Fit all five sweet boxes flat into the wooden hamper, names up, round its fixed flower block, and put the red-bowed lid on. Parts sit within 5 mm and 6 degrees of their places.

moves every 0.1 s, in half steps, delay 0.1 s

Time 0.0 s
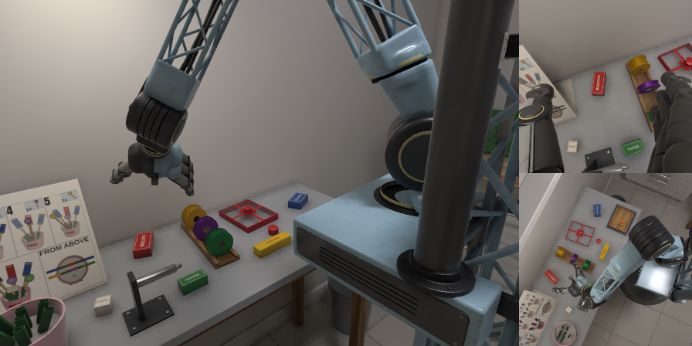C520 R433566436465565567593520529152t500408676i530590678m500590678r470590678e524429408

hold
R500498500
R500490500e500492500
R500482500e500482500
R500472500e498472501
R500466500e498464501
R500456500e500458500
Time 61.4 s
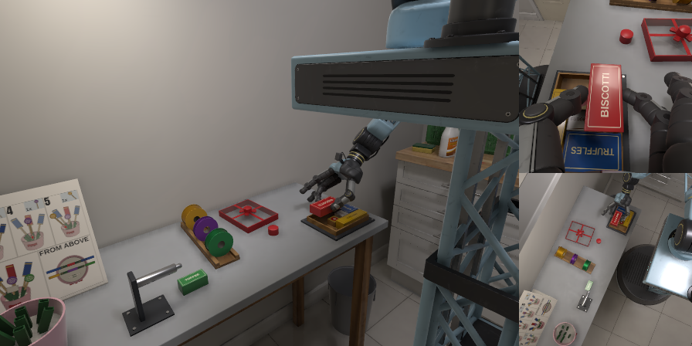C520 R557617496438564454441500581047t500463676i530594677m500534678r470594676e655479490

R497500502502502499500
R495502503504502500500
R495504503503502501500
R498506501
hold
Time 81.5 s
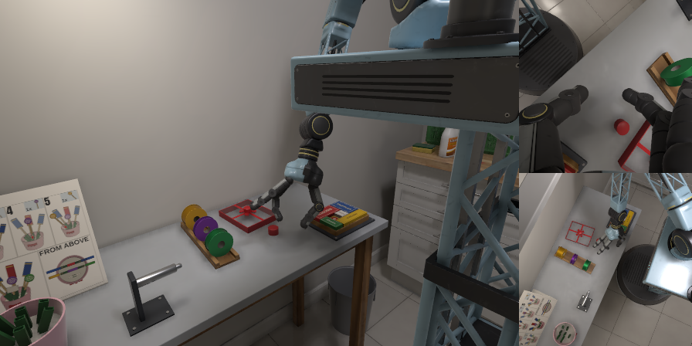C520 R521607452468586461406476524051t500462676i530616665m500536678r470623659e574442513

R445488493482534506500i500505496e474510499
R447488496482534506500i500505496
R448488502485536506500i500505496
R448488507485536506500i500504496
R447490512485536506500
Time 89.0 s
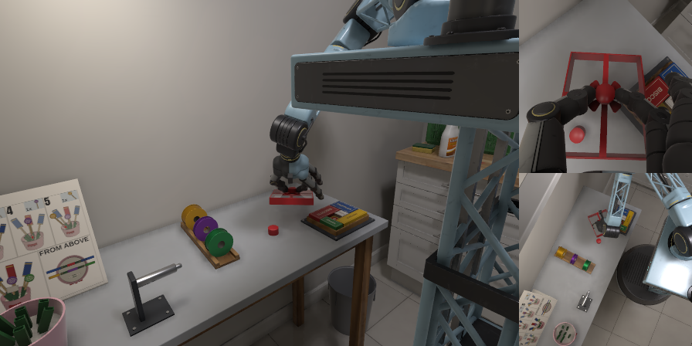C520 R530603497511584554598500479027t500473676i530595676m500524678r470597676e591471516

R561502490505540497500
R560504488507540496500
R560504488510540494500e523544496
R560506488512538493500
R560512488512538493500
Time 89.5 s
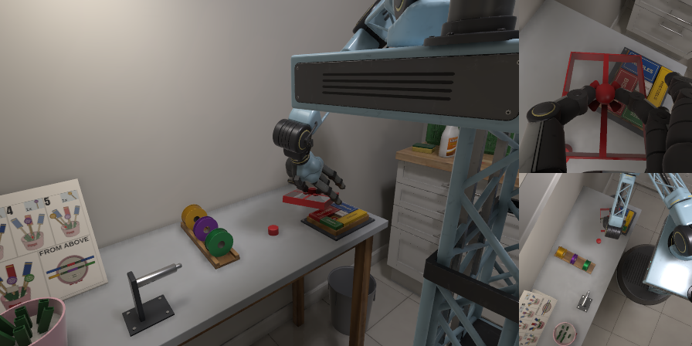C520 R545604495531580552586500449027t500473676i530595676m500524678r470597676e597478515

R557514490513536490500
R556518488514536487500e487538498
R552522490513534486500e463520503
R544526493511530487500e450508506
R532530495508522491500e445506504
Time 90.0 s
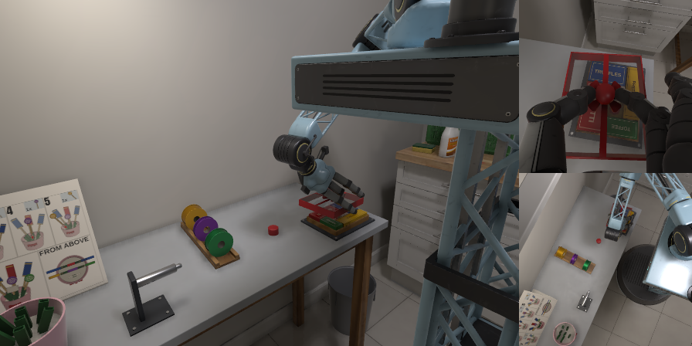C520 R560608492553571547566500425027t500473676i530595676m500524678r470597676e596488515

R521530497505514493500e462514502
R511520498502508496500
hold
hold
hold
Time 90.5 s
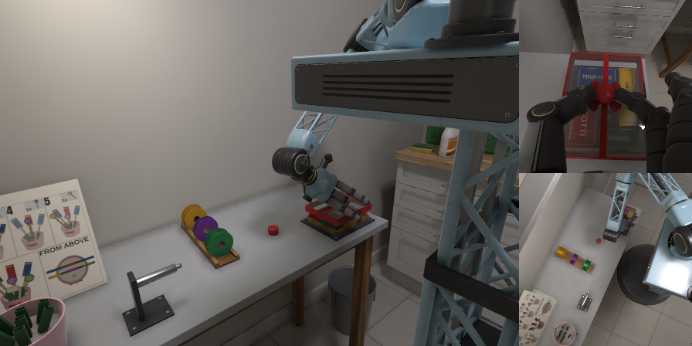C520 R564613491560567544558501419027t500473676i530595676m500524678r470597676e589490515

R498508501495500499500
R498514504490500499500
R498516504
R498510501
R499506498
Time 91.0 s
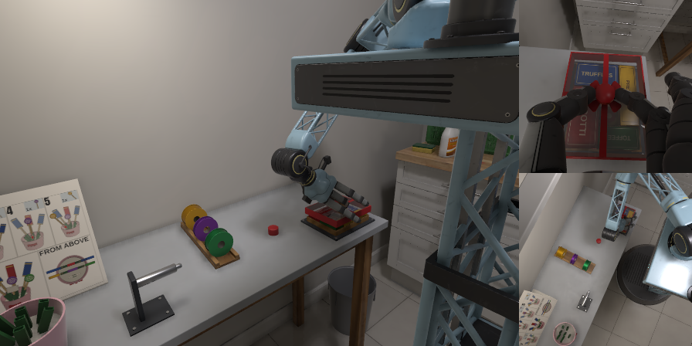C520 R564616492561568541558497419027t500473676i530595676m500524678r470597676e589491515

hold
hold
hold
R500502500
R502506499
R502508499
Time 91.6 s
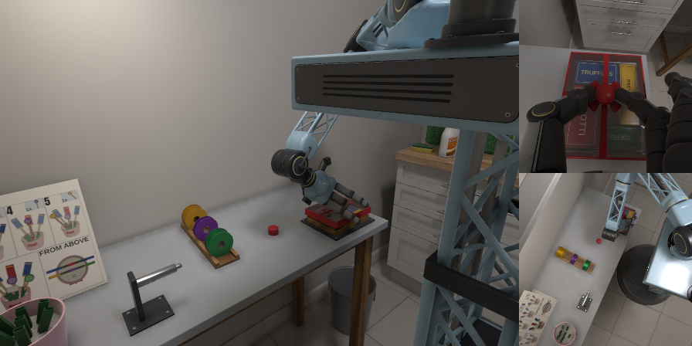C520 R564617492561568541558497419027t500473676i530595676m500524678r470597676e589492515

R500504496
R499504494501500502500
R499506494505500501500
R501510497507500500500
R499512498
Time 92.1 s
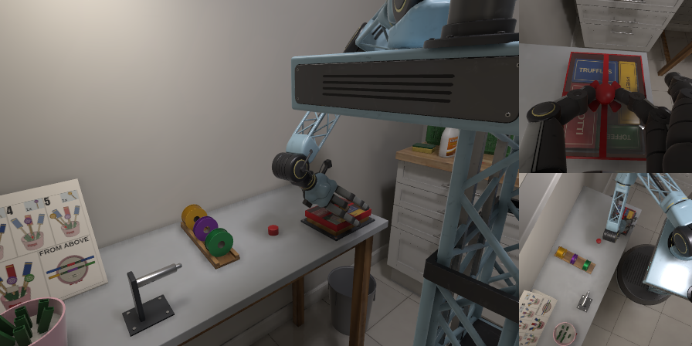C520 R564619491560568542558499419027t500473676i530595676m500524678r470597676e589493515

R500512500
R501510502
hold
hold
hold
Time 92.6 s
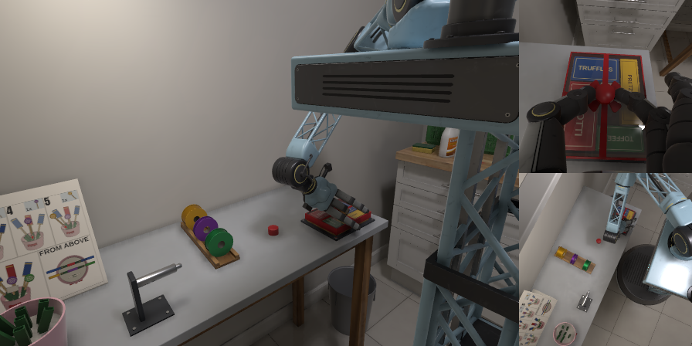C520 R564621491560567543558500419027t500473676i530595676m500524678r470597676e587496514

Rt500505499m500492498r500499500
R500500500t500501500m500499500r500499500
Rt500499500m500501500r500501500
Rr500501500
Rt500499500
Rt500499500m500501500
Rt500496500m500504500
Rt500492499i500513493m500507499r500512493
Rt500494500i500517491m500506500r500516490
Rt500497500i500517490r500516490
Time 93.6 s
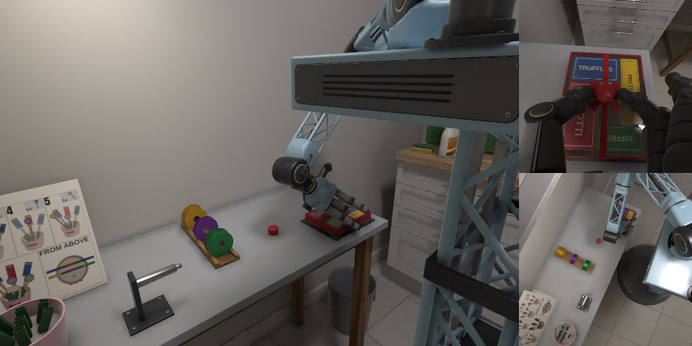C520 R564621491560567543558500419039t500467676i530601673m500530678r470603673e587496514

Ri500516489m500501500r500516489
Ri500513490r500512491
Ri500509492r500508493
Rr500504496
Ri500504496
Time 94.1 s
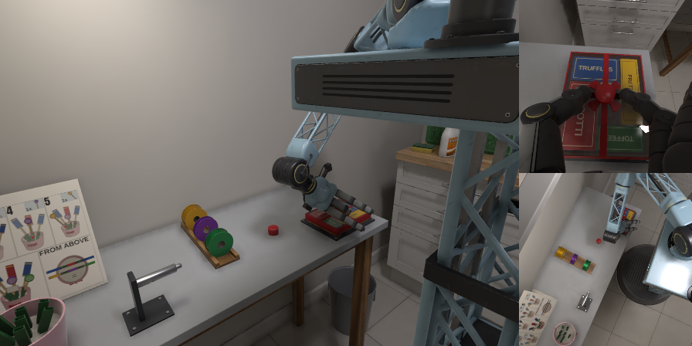C520 R564621491560567543558500419043t500466676i530621660m500532678r470622659e587496514

Ri500503497
Ri500503497
R500494500t500497500m500503500
R500478500t500494500i500503497m500506500
R495458496t500491500i500507494m500509500e494466506
R484438488t500489500m500511500e465438511
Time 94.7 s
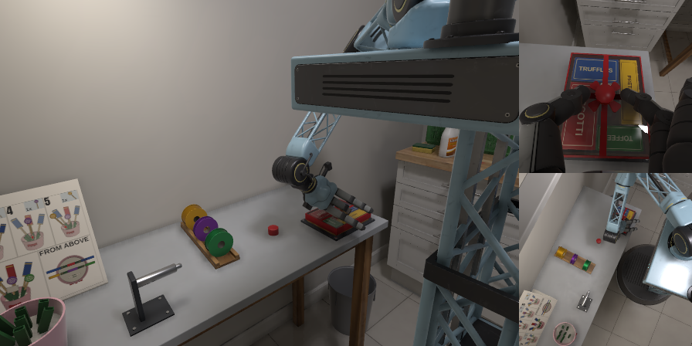C520 R564618491560567543558500419050t500462676i530617663m500536678r470624657e587492515

R472426479t500488500i500508493m500512500e449430511
R460422475t500489500i500503497m500510500e428424507
R457426470e429430505
R457430470e421430500
R460442470
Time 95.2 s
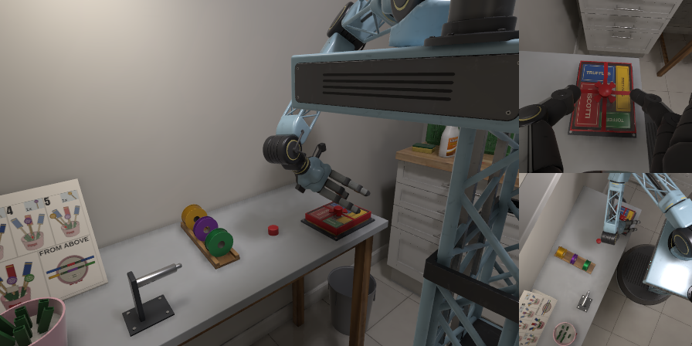C520 R556599485560567543559500419078t500448676i530625657m500550678r470624657e571473517

R468454477e443454494
R479472484
R492488493
R499498498
hold
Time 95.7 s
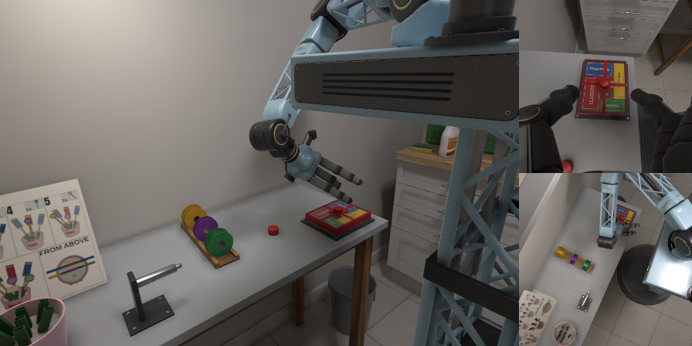C520 R550591481560567543559500419079t500447676i530625657m500550678r470624657e563467516

hold
hold
hold
hold
hold
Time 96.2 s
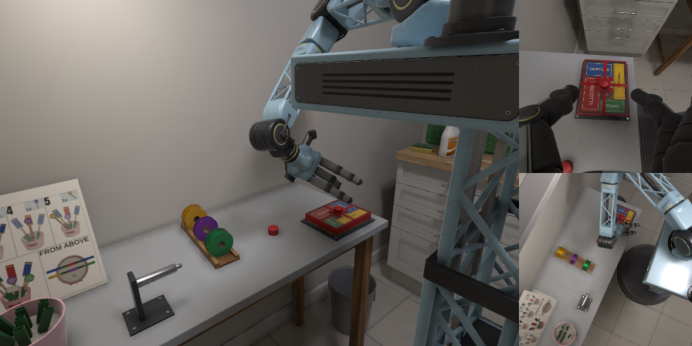C520 R550591481560567543558500419079t500447676i530625657m500550678r470624657e563467516

hold
hold
hold
hold
hold
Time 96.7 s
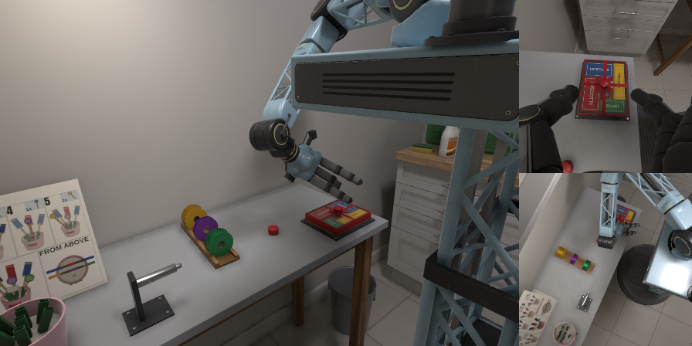C520 R550591481560567543558500419079t500447676i530625657m500550678r470624657e563467516

done
